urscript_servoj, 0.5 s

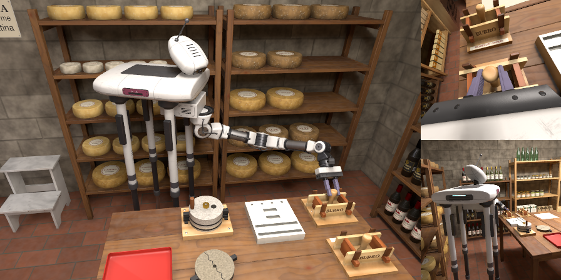R joints -22 72 59 68 92 67 35, 930 -242 121, 26 -73 -64, -94 -34 0, 31. Torso joints 598. Base. Camera 579 -1317 951, -19 85 -50, 97 22 1
servoj([-0.3765, 1.2491, 1.0375, 1.1884, 1.6094, 1.1626, 0.6063])
rq_move(184)
set_torso([0.598])
set_base([0.000, 0.000, 0.0000])

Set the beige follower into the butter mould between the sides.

servoj([-0.3793, 1.2308, 1.0461, 1.1884, 1.6147, 1.1497, 0.6185])
rq_move(254)
